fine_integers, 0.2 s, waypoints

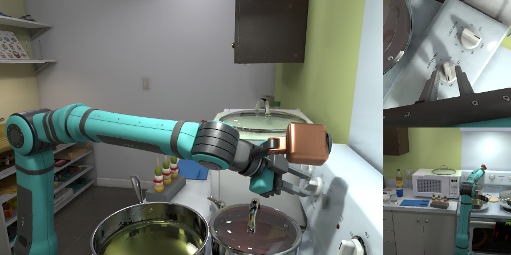R 860 -208 225, 88 17 -45, 23 68 70, 32. Base. Camera 642 -783 491, -5 97 -23, 100 5 -2
85952,-20838,22506,7256,19801,6725,3192,0,0,0

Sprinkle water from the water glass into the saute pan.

82302,-20218,23190,7114,19940,6601,3192,13,13,-1
